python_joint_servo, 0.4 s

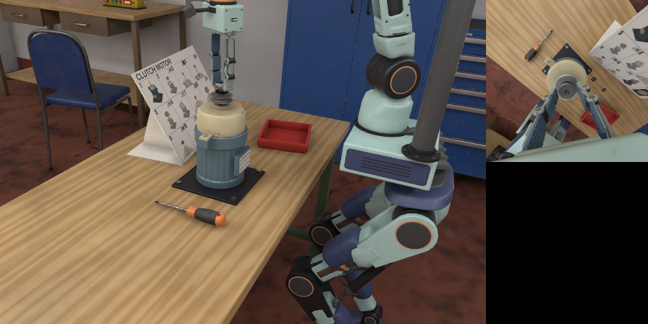R joints -37 11 -10 99 2 70 -33, 421 207 297, -1 0 -100, 85 -52 0, 46. Torso joints 265. Base. Camera -41 1136 606, 35 -82 -46, -91 -41 4
arm.servo_j([-0.643, 0.199, -0.182, 1.729, 0.040, 1.223, -0.575])
arm.gripper.move(0.046)
torso.move(0.265)
base.move(0.000, 0.000, 0.000)

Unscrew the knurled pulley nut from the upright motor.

arm.servo_j([-0.716, 0.201, -0.265, 1.732, 0.056, 1.220, 0.375])
